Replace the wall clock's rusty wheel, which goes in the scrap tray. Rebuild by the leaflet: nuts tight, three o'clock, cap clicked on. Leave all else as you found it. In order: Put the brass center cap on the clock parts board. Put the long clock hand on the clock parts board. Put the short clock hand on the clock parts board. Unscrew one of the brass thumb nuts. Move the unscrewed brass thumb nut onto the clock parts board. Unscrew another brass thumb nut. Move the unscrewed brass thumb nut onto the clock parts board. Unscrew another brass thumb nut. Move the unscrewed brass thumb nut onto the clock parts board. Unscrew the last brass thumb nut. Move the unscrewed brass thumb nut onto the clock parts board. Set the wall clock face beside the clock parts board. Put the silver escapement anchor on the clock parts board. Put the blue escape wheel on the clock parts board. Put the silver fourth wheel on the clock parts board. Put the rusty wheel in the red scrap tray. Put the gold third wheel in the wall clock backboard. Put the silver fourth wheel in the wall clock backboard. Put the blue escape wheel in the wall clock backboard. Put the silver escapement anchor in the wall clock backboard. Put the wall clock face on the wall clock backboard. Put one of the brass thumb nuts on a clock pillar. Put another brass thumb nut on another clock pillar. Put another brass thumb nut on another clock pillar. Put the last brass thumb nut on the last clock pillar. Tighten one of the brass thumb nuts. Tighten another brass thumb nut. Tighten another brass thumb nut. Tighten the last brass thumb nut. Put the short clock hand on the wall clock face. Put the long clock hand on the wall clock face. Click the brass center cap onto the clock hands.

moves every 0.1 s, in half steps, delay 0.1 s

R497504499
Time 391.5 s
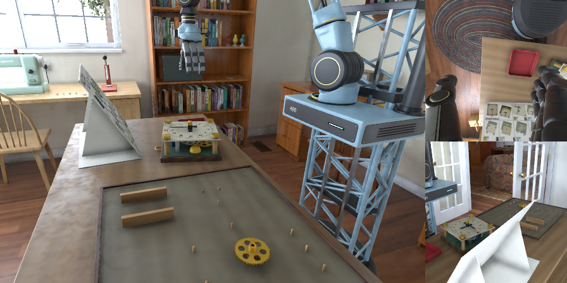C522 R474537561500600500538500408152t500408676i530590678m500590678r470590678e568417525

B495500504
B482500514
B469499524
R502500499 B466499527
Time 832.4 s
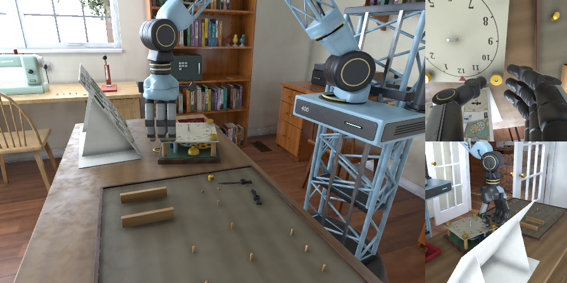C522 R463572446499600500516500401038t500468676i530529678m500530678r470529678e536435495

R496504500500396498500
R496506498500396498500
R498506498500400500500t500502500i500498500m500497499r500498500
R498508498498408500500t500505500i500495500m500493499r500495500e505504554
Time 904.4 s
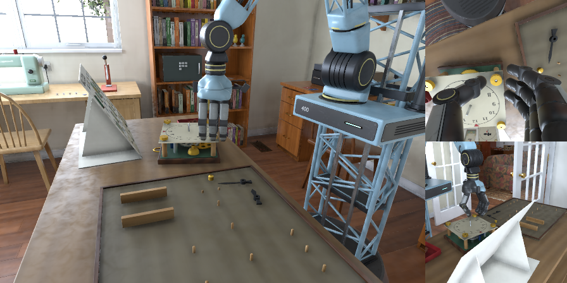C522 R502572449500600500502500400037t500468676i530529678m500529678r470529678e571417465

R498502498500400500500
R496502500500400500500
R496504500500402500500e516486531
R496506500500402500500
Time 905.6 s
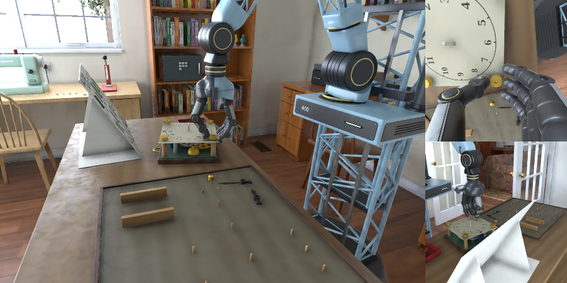C522 R502573449499600500600501501023t500476676i530520678m500522678r470521678e565417476

Rt500507497i500497498m500496498r500497499
hold
R498502500500504498500t500506498i500498500m500495499r500497500
R498502500500512498500
R498502500500528500500r500499500
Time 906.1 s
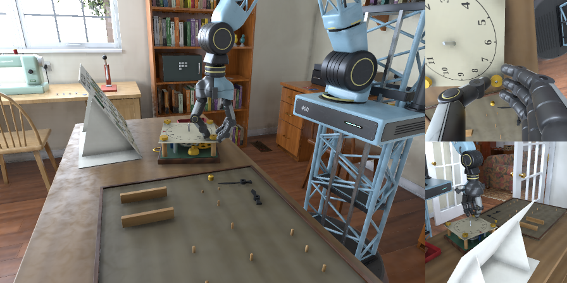C522 R502574449499600500600501500021t500478675i530517676m500523678r470519677e565417476

R500504500500546500500i500499500
R500504500500570500500m500493498
R498504500500588500500r500499500e537488482
R498504498500598500500
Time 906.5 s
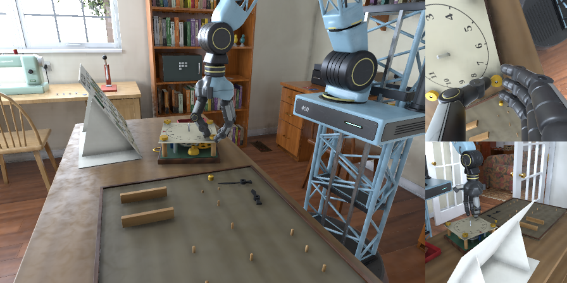C522 R502573450500600500593500462020t500478675i530516677m500522678r470517677e567417473

R498504498500600500500i500499500
R498504500500600500500t500506499
R498504498500600500500
R498504498500600500500
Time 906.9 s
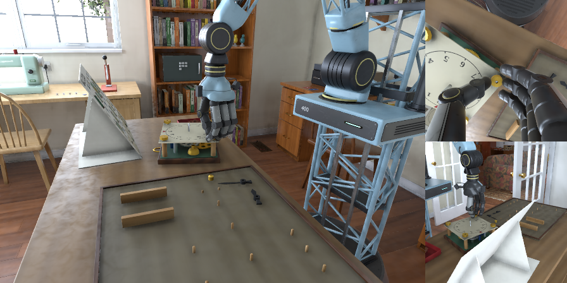C522 R502573450499600500554500416020t500478675i530516677m500522678r470517677e568417469

R498504498500600500500i500499500m500493498
R498504498500600500500
R498504498500600500500e533492482
R496504498498600500500
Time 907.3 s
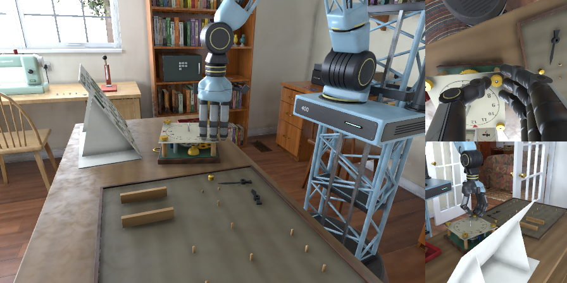C522 R502573450499600500487500401020t500479676i530515677m500522678r470517677e570417464

R496504498498600500500
R496504500500600500500
R496504498500600500500
R498504498500602500500t500507498i500499500m500492498r500499500
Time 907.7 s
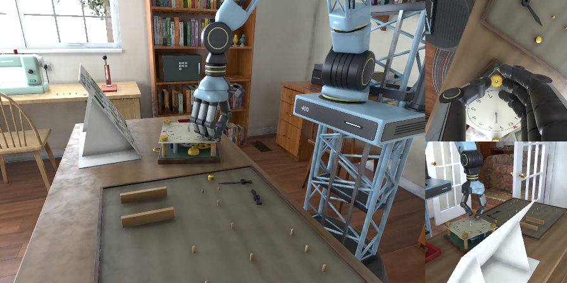C522 R502573450500600500426499433020t500479676i530515677m500522678r470517677e572418458

R496506500500604500500m500493498e533496478
R496506498500604500500
R496506498500604500500m500492498
R496506500500604500500
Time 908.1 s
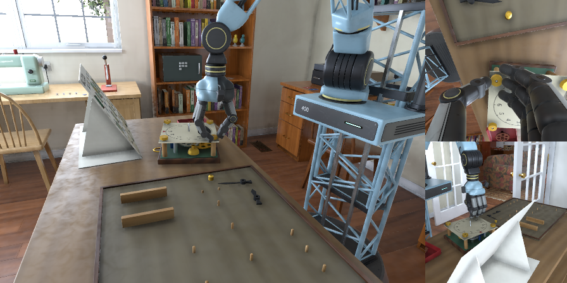C522 R502573449500600500400500499019t500479676i530514677m500522678r470516677e575420450

R496506500500606500500e534500472
R496506500500606500500
R496506500500604500500
R496506500500604500500
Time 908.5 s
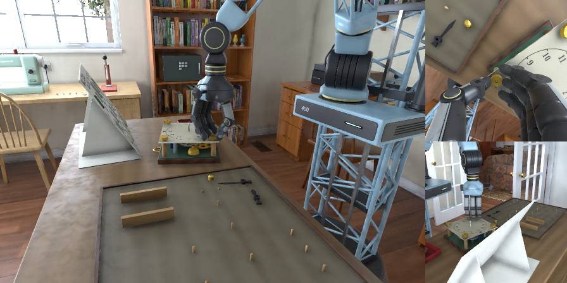C522 R502573449500600499425500566019t500479676i530514677m500522678r470516677e577422442

R496506500500608500500e536508458
R496506500502610500500
R496506502502610500500
R496508502500606500500t500503499i500501500m500494498r500501500
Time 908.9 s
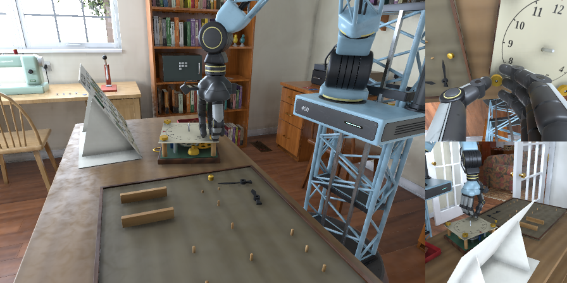C522 R502573449500600499490501600018t500479676i530514677m500522678r470516677e580427431

R498508502500590500500m500494498
R498508502500570498500m500495498
R498508500502540498500i500501500m500494498
hold
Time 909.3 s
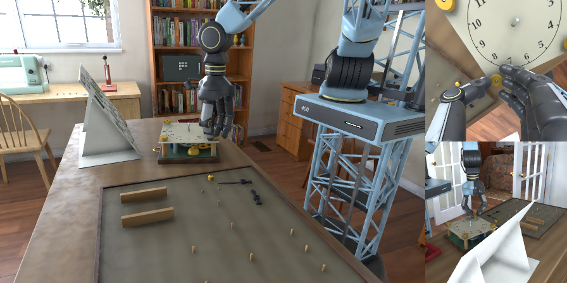C522 R502573449500600499551501586018t500480675i530514677m500521678r470516677e583433421

hold
R498508502500498500500
hold
hold
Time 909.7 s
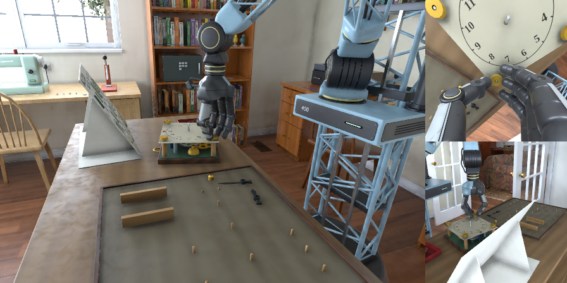C522 R502573449500600499557501582018t500480675i530515677m500521678r470516677e583433419

R498508500500512500500
R498508502500526500500e525498491
R498508502500536500500e525504485
R498508500502536498500t500502499m500496499e523502487
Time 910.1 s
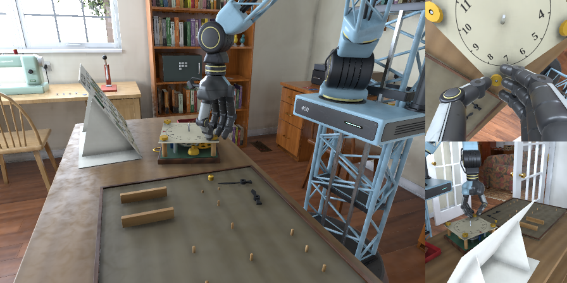C522 R502573449499600499564501577018t500479675i530515677m500521678r470517677e584434418

R498508502502524498500t500501500m500499500e520496497
R496508502t500501500m500501500e520490507
Rt500499500i500501500r500501500e519484513
Ri500502500m500501500r500502500
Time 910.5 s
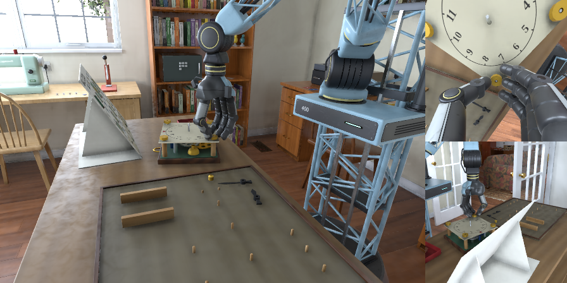C522 R502573449500600500576501565019t500479675i530515677m500522678r470517677e585437414

Rt500499500m500501500
Rt500497500i500504500m500503500r500504500
Rt500492500i500509501m500507500r500508501
Rt500490500i500511501m500507500r500509501
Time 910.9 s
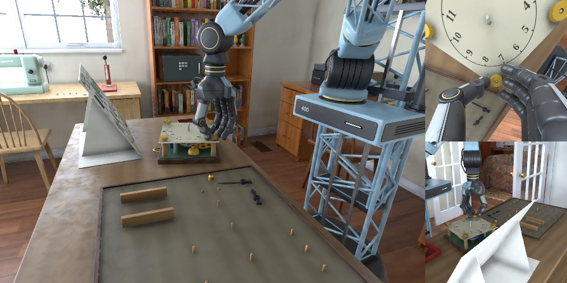C522 R502574449500600500576500565023t500477676i530517677m500524678r470519677e584437414

Rt500491500m500504500
Rt500497500r500504500
Rm500499500r500502500
hold
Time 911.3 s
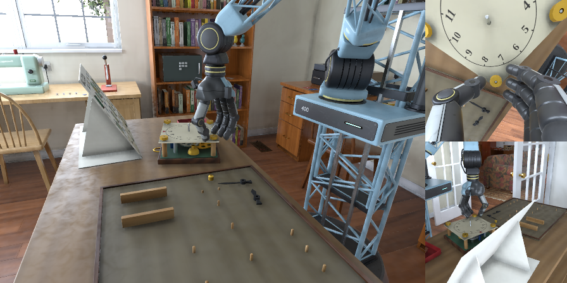C522 R502574450500600500576500565038t500468676i530528678m500529678r470527678e584437414

Rt500501500r500501500
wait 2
R498484500
R496464500500496500500i500501500r500501500
R490444505500468500500
R479440515500438500500
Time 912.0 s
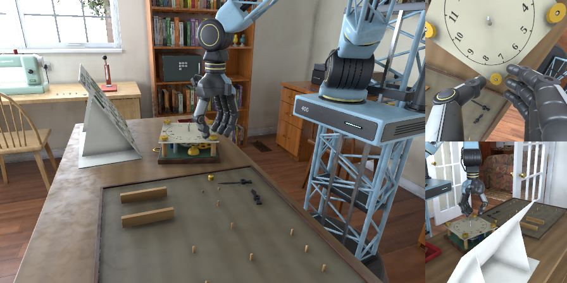C522 R502570449500600500575500566036t500469676i530528678m500529678r470529678e586435416

R471454522500414500500e513436587
R469476524500404500500e499446586
R469492522500400500500
R469498522500400500500
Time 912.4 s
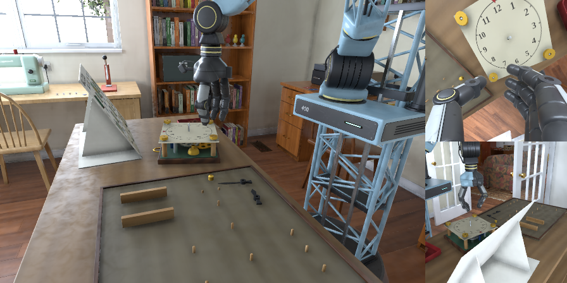C522 R498561453499600499532501595036t500469676i530529678m500529678r470529678e585427428

R471500524500402500500
R469502522502404500500
R471502520502404500500
R473502520500406500500e495476560
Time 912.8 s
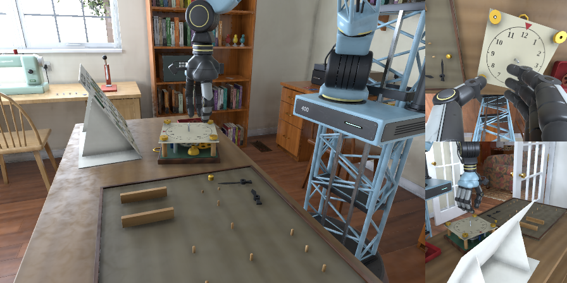C522 R492560458500600499464500593036t500469676i530529678m500529678r470529678e578422441

R471502522500406500500
R469502522500406500500
R471504522500406500500
R471502522500406500500
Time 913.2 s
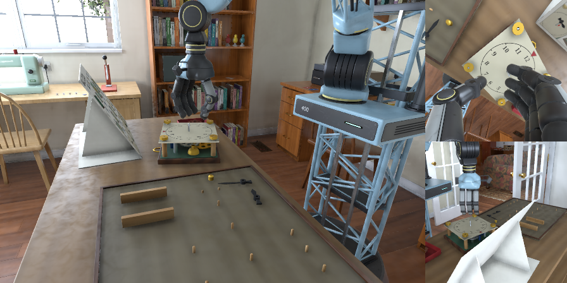C522 R487560462500600500414500551036t500469676i530529678m500529678r470529678e572421449

R473502520500406500500
R473502521500408500500
R473502521500410500500e503486546
R471502520500410500500e504486542
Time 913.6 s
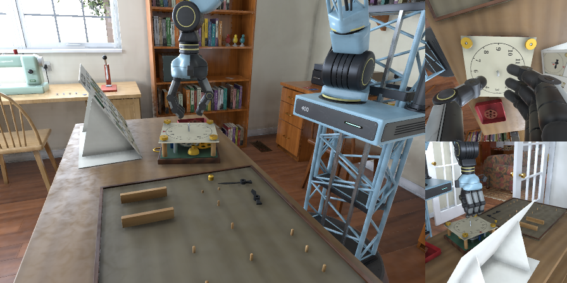C522 R482560467500600500401500487036t500469676i530529678m500529678r470529678e567420457

R473504520500410500500e502488544
R473504523500410500500e501486546
R473504522500410500500e503488546
R473502521500408500500e503488546
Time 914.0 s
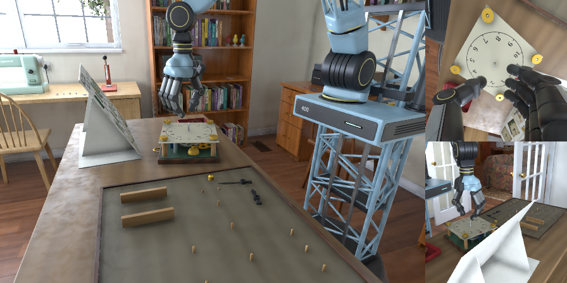C522 R476560471500600500428500431036t500469676i530529678m500529678r470529678e562421463

R471502520500408500500e504488544
R473502520500410500500e504488544
R473504520500410500500e506490542
R473502521500410500500e506490542
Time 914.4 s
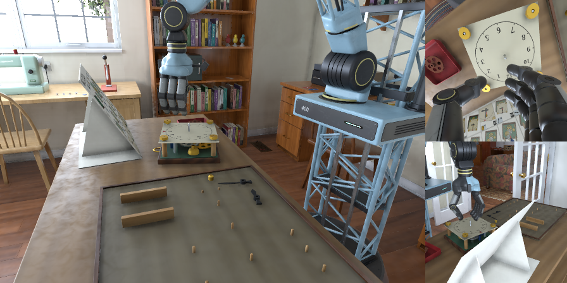C522 R471560475500600500483500401036t500469676i530529678m500529678r470529678e558421470

R473502522500410500500e506490542
R471504522500410500500e506490544
R471504520500410500500e506492542
R473506521500408500500e506492542
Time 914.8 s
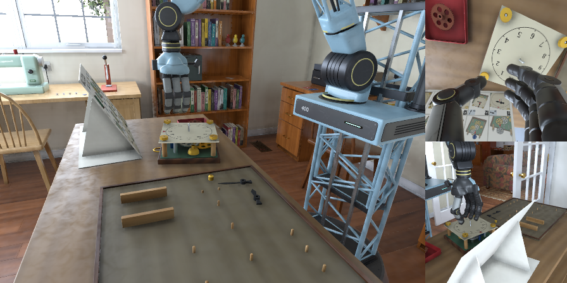C522 R466560480500600500545500411036t500469676i530529678m500529678r470529678e554423477

R473514521500408500500e502494542
R473522521500410500500e498498542
R477532515498434500500e498500532
R488540507498464500500e499500520
